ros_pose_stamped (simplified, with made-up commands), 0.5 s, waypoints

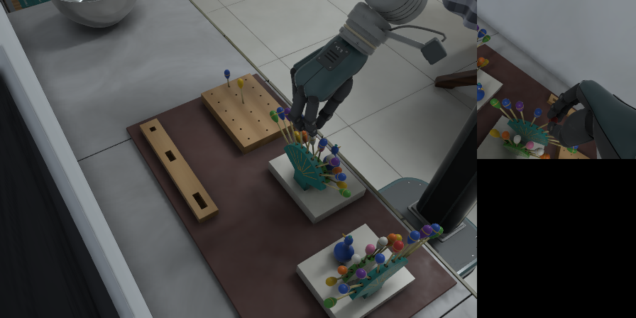R 555 -36 1070, 9 0 -100, 100 0 9, 3, tips 15 37 123, 23 54 125, 6 56 124, -10 43 56, -22 42 51. Base. Camera 905 301 1585, -32 -52 -79, -85 53 0
pose: {position: {x: 0.5554, y: -0.0364, z: 1.0703}, orientation: {x: 0.706, y: 0.707, z: 0.034, w: 0.032}}
gripper: {position: 0.0029}
thumb: {thumb_x: 0.0146, thumb_y: 0.0374, thumb_z: 0.1232}
index: {index_x: 0.0231, index_y: 0.0542, index_z: 0.1248}
middle: {middle_x: 0.0063, middle_y: 0.0565, middle_z: 0.1244}
ring: {ring_x: -0.0099, ring_y: 0.0431, ring_z: 0.0559}
little: {little_x: -0.0217, little_y: 0.0417, little_z: 0.0510}
base: {forward: 0.0000, left: 0.0000, turn_left: 0.000}

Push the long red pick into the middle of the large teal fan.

pose: {position: {x: 0.5560, y: -0.0369, z: 1.0650}, orientation: {x: 0.706, y: 0.707, z: 0.032, w: 0.031}}
gripper: {position: 0.0000}
thumb: {thumb_x: 0.0161, thumb_y: 0.0513, thumb_z: 0.1186}
index: {index_x: 0.0213, index_y: 0.0461, index_z: 0.1217}
middle: {middle_x: 0.0059, middle_y: 0.0489, middle_z: 0.1209}
ring: {ring_x: -0.0100, ring_y: 0.0434, ring_z: 0.0557}
little: {little_x: -0.0213, little_y: 0.0415, little_z: 0.0514}
